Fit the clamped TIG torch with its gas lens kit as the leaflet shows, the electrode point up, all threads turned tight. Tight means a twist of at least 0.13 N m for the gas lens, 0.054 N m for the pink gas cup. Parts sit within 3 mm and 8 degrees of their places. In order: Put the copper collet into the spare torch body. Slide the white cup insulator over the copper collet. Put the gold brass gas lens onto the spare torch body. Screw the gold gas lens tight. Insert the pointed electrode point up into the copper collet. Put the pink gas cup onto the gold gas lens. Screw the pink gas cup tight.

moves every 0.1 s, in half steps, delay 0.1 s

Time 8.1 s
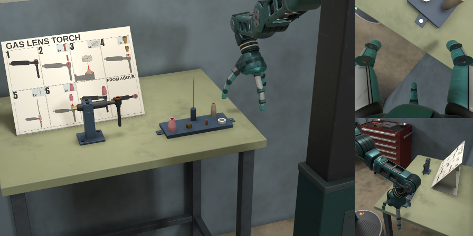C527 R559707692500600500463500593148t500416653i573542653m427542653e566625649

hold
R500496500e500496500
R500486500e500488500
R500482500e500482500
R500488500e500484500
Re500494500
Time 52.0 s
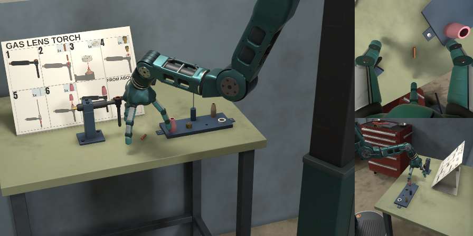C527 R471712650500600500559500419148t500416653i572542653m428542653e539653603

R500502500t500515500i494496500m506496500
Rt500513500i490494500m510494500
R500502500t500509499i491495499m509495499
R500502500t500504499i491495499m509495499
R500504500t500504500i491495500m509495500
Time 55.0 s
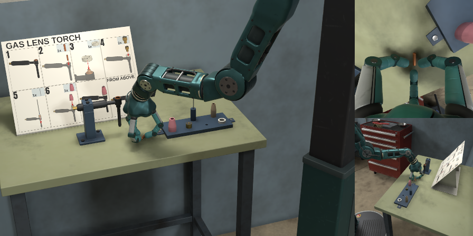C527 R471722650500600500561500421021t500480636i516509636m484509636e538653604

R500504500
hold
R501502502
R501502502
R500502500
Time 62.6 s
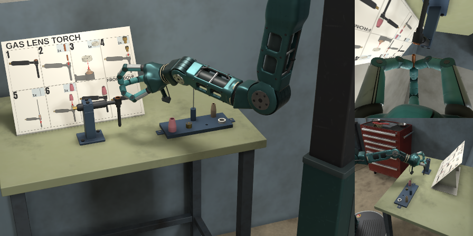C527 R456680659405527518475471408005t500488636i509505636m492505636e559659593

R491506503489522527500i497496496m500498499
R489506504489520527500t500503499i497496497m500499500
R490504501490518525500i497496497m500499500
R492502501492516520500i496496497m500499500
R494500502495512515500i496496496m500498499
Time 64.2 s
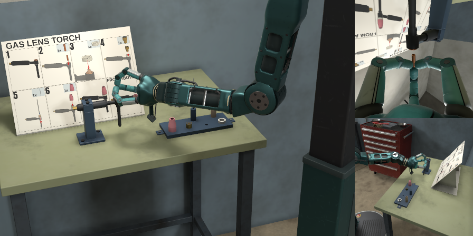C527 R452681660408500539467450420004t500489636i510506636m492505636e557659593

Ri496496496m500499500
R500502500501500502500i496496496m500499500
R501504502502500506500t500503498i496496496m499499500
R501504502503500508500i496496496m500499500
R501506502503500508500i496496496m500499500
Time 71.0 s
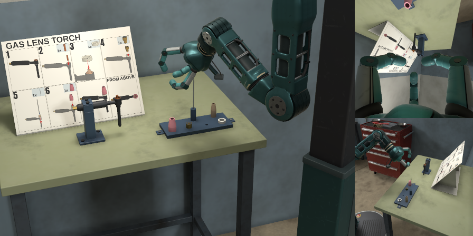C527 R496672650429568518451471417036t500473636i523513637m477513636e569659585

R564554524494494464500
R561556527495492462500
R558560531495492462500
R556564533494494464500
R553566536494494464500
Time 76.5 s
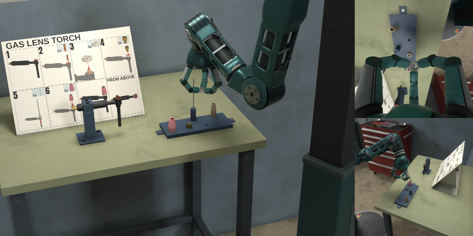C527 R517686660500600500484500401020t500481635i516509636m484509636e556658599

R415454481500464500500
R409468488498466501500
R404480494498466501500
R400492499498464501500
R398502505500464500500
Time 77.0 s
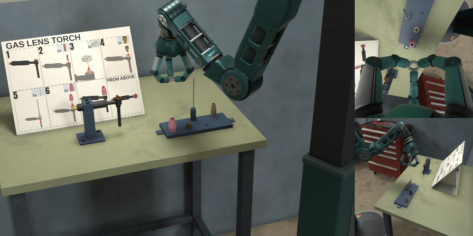C527 R493676656500600500517500401020t500481635i516509636m484509636e542654606

R399510508501466502500
R400516510501466502500
R404520511501468502500
R413520512499472503500
R430518512499478503500
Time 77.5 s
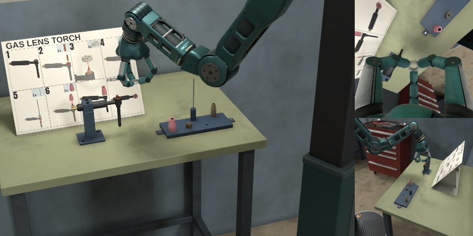C527 R465680658501600500547499412020t500481635i516509636m484509636e527646611

R448516510501484502500
R468512505501490502500i496496498m504496498
R480506503501494502500i496496498m504496498
R489504504i496496498m504496498
R492504503501498502500i496496497m504496497
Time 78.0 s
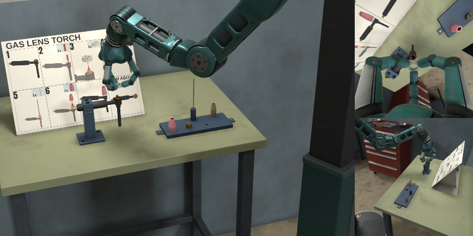C527 R454683660501600499557499418020t500481635i516509636m484509636e520641614

Ri496496497m504496497
Ri496496497m504496497
Ri496496497m504496497
Ri496496497m504496497
Ri497496497m503496497
Ri497496497m503496497
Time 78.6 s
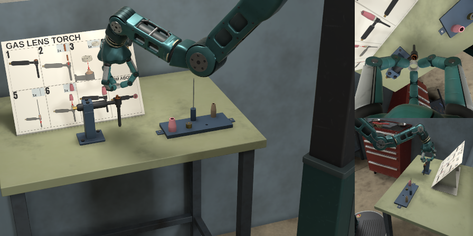C527 R454683660500600500558500418020t500481635i516509636m484509636e520640614

Ri497496497m503496497
Ri497496498m503496498
R500502500i497496498m503496498
R502512499i497496498m503496498
R501522497i497496497m503496497
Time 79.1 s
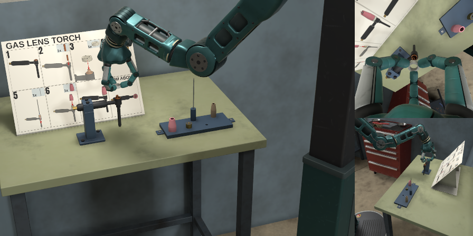C527 R453684660500600500558500418020t500481635i516509636m484509636e520640614

R501530497i497496497m503496497
R501532497i497496497m503496497
R500526500i497496498m503496498
R500518500i497496498m503496498
R500510500i497496498m503496498
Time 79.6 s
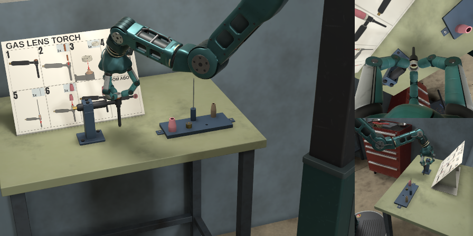C527 R454691660500600500558499419020t500481635i516509635m484509635e521642613

R500506500i497496498m503496498
Ri497496498m503496498
Ri497496498m503496498
Ri497496498m503496498
Ri497496498m503496498
Ri497496498m503496498
Ri497496498m503496498
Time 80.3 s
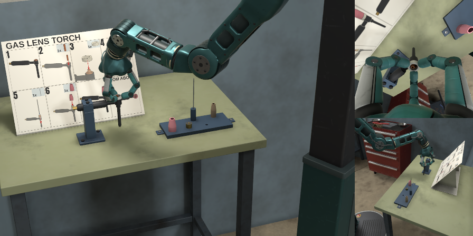C527 R454692659500600500558500418020t500481635i516509636m484509636e521642613

Ri497496498m503496498
Ri497496498m503496498
Rt500502499i497496498m503496498
Rt500495506i503499504m497499504
Rt500477516i522511517m478511517
Rt500455519i539522519m461522519
Rt500444511i548528512m451528512
Rt500459502i536521502
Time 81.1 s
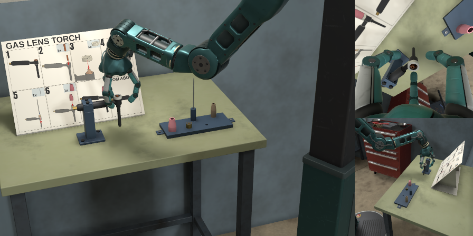C527 R454692659500600500558500418081t500449654i542524654m458524654e521642613

Rt500478498i519511498
Rt500491498i511506497m489506497
hold
hold
hold
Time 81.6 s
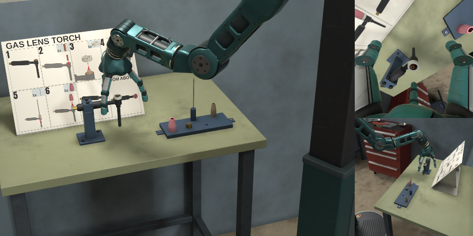C527 R454692659500600500558500418148t500416653i572542653m428542653e521642613

R500496500t500506500i497499500m502499500
R500490500t500512500i492496500m507496500
R500480500t500512500i489494500m510494500
R500474500t500509500i490494500m510494500
R503472501t500506500i490494500m509495500
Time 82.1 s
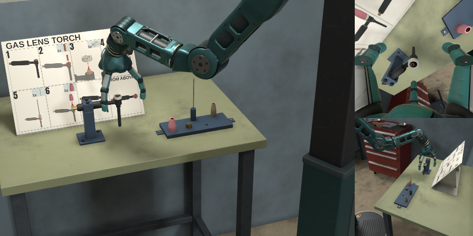C527 R454689659500600500558500418130t500428653i563537653m436537653e521642613

R506474500t500505500i490494500m510494500
R514480497t500504500i490494500m510494500
R523486494t500506500i490494500m510494500
R531492493500502500500t500507500i490494500m510494500
R539500490t500508500i490494500m510494500
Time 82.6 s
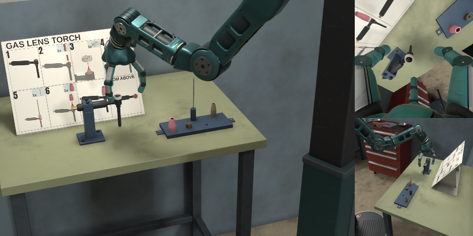C527 R458684659500600500558500418102t500436653i549528653m450529653e522643613

R547504488500502500500t500508500i490494500m510494500
R553506488t500508500i490494500m510494500
R555506489499502498500t500509500i490494500m510494500
R557506488t500508500i489494500m511494500
R557508488502504499500t500511500i489494500m511494500
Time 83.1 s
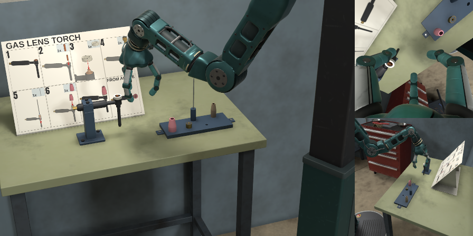C527 R471685656500600500556500417071t500449653i534520653m465520653e533650609

R556512491t500512500i489494500m511494500
R555514493500504500500t500513500i495497500m506496500
R556518497499506498500t500513500i495497500m505497500
R553524500501508497500t500514500m504498500
R551528505502508499500t500503498i494497498m506497498
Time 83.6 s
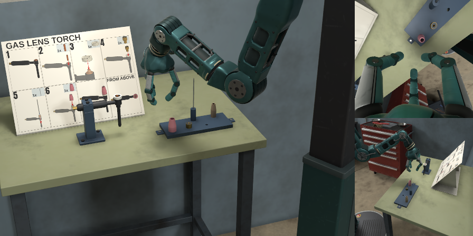C527 R487689654500600501552501415041t500467653i523513653m476514653e545655603

R549530508502508499500t500503500i499499500m502499500
R546534511502510499500t500503500
R541536515502512499500
R538536516502510499500
R533534516502510499500
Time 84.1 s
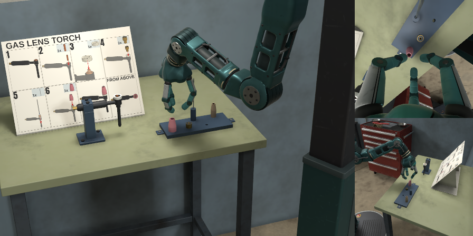C527 R500698657501600502544502410033t500475653i521512653m479512653e554658598

R527532516502510499500
R520528514502508499500
R517522511502506499500
R512516511
R509514507500504500500
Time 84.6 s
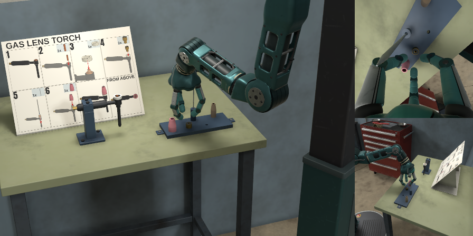C527 R506705661501600504537503407032t500475653i521512653m479512653e558658596

R506510506
R506508504500502500500
R503506503
R503504503502502499500
hold
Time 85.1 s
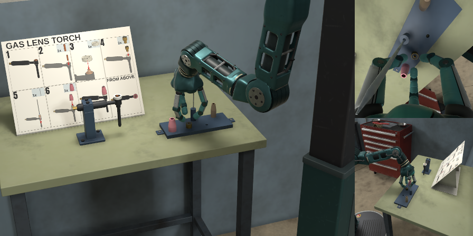C527 R507708662501600504535503407032t500475653i521512653m479512653e558658596

R500502500
R500502500
hold
hold
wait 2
R502510499t500502500i499500500m501499500
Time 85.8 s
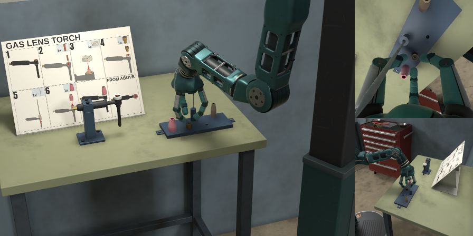C527 R508708662501600504535503406032t500475653i521512653m479512653e559659596

R503520501
R503526501
R500526500
R500522500
R500514500
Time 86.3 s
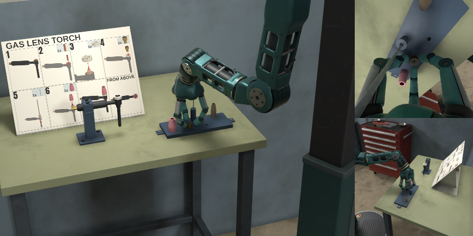C527 R508714662502600504535503406030t500477653i520512653m480512653e559659596

R500508500
R500506500
hold
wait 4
Rt500506500i495497500m505497500
R498500501
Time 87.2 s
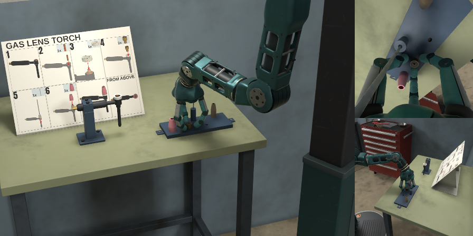C527 R508716662501600504535503406030t500477653i520512653m480512653e559659596

Rt500506500m505497500
Rt500506500i495497500m505497500
Rt500506500i495497500m505497500
Rt500504500i499500500m501499500
Rt500505497i493496496m507496496
